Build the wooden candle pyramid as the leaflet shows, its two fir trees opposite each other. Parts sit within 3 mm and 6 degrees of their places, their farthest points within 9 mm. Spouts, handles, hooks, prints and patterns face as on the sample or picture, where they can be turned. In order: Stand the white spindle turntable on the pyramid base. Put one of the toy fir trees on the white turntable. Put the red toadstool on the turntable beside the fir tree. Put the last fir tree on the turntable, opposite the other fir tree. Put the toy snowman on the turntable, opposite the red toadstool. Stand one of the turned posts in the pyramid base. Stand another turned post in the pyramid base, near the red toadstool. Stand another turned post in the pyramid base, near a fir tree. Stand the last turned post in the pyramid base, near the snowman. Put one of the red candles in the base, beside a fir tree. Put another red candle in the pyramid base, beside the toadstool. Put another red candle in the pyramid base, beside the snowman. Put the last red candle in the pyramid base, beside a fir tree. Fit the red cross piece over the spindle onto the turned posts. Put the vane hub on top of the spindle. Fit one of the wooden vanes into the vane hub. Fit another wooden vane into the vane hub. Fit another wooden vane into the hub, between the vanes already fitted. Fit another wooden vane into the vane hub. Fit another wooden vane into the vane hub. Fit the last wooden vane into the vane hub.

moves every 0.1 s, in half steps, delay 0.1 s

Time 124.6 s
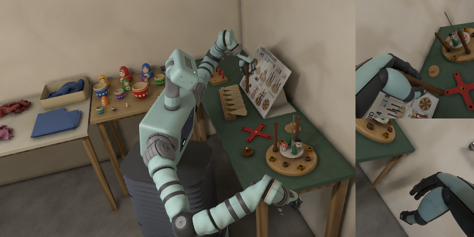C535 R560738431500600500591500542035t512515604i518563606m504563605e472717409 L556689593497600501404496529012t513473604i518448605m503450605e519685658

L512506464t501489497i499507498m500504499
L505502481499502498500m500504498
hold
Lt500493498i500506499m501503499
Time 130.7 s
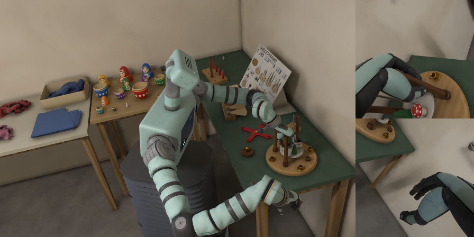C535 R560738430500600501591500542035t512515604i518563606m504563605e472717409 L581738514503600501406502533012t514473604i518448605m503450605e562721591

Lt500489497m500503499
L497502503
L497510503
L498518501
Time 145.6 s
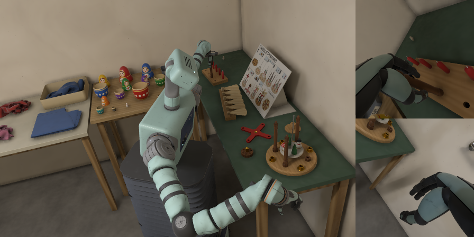C535 R560738431500600500591500542035t512515604i518563606m504563605e472717409 L517745747499600498477498403024t513477604i518442605m504440605e477724666

Lt500498501i500503501m500505500
Li500503500m500505500
Lt500497500i500505500m500505500
Lt500496500i500506500m500505500
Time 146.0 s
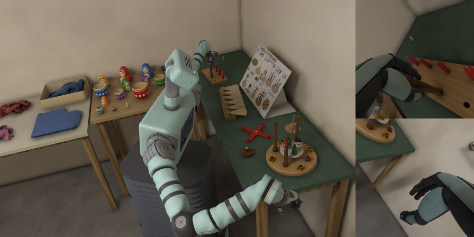C535 R560738431500600500591500542035t512515604i518563606m504563605e472717409 L517744747499600498477498403016t513475605i518447605m504446605e477724666

Lt499500500i500503500m500505500
Lt500497499m500500499
Lt500491497i500504498m500501499
Lt501485495i499507497m500502498
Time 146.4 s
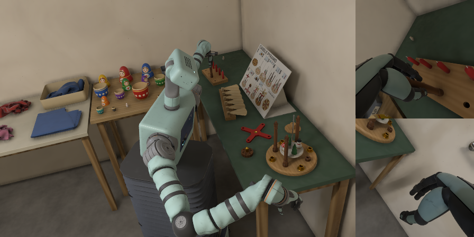C535 R560738431500600500591500542035t512515604i518563606m504563605e472717409 L517744747499600498477498403014t513476605i518450606m504449606e477724666

Lt501486496i499508497m500504499
Lt502487496m500505498
hold
hold
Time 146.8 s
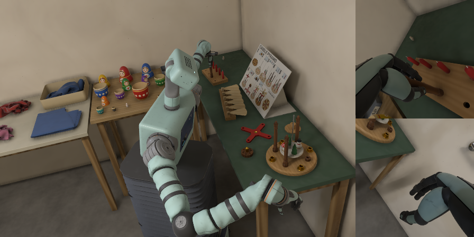C535 R560738431500600500591500542035t512515604i518563606m504563605e472717409 L517745747499600498477498403012t513473604i518450605m503448605e477724666

L497484500i500508497
L499472498
L504464489500502500500
L512460480500504500500
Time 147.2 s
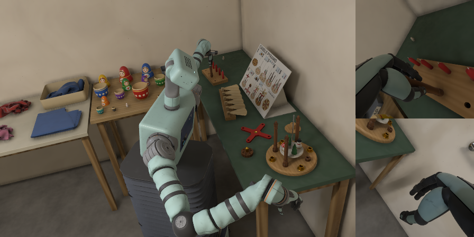C535 R560738431500600500591500542035t512515604i518563606m504563605e472717409 L517741747499600498477498403011t513473604i518450605m503449605e477722666

L523460462500510500500
L536458447500518500500
L544456435500524500500
L551454427497530500500
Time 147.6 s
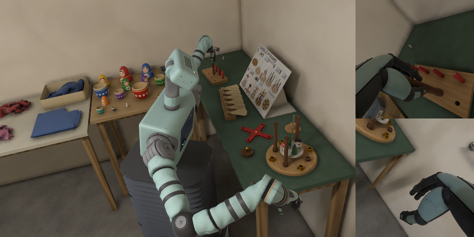C535 R560738431500600500591500542035t512515604i518563606m504563605e472717409 L524733738499600498467498406011t513473604i518450605m503449605e477724666

L553454422497534500500
L551456421499534498500
L553456420499534498500
L553456420497534500500
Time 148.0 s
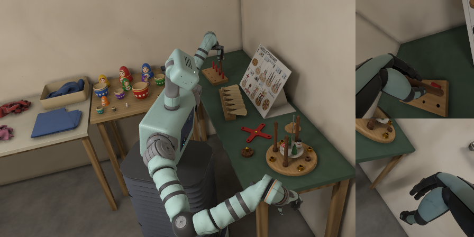C535 R560738431500600500591500542035t512515604i518563606m504563605e472717409 L536724721499600499445498416011t513473604i518450605m503449605e478723666

L551458421497532500500
L552460418499532498500
L552462418499532498500e521478506
L552462418497530500500e526472507
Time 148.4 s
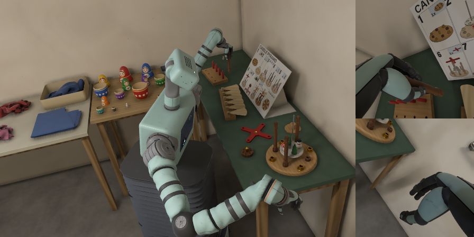C535 R560738431500600500591500542035t512515604i518563606m504563605e472717409 L548715704498600499427498432011t513473604i518450605m503449605e481719667

L550462417497528500500e524468506
L549464415499528498500e528466505
L549466415499528498500e529466504
L551466414497528500500e535466502
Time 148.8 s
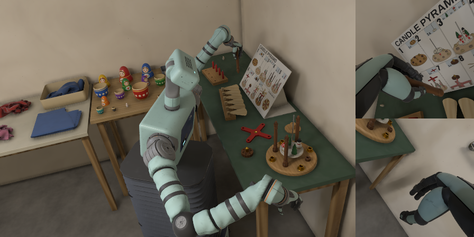C535 R560738431500600500591500542035t512515604i518563606m504563605e472717409 L559708686498600499414498449011t513473604i518450605m503449605e487711668

L551468414497530500500
L548468414499530498500
L546472412499528498500
L546472412499528498500
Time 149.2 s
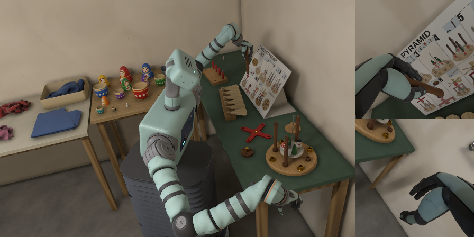C535 R560738431500600500591500542035t512515604i518563606m504563605e472717409 L569703670497600499406497466011t513473604i518450605m503449605e493706668

L542476419499526498500
L535480429499524498500
L528484443499520498500
L520488458499514498500
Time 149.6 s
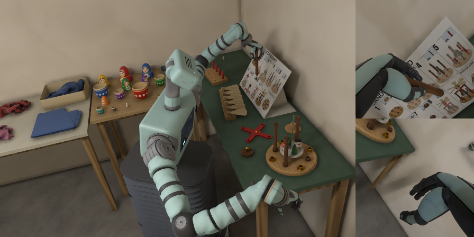C535 R560738431500600500591500542035t512515604i518563606m504563605e472717409 L580698651497600500401497487011t513473604i518450605m503449605e502697666

L508492478
hold
L497496500
hold
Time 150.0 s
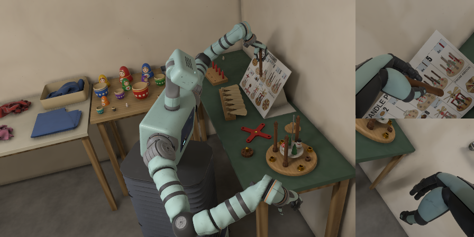C535 R560738431500600500591500542035t512515604i518563606m504563605e472717409 L582697647498600500400498491011t513473604i518450605m503449605e504696666

hold
R499500498 L499498498
Re501498504 Le500494500
Re499492508 L497498500e497488503
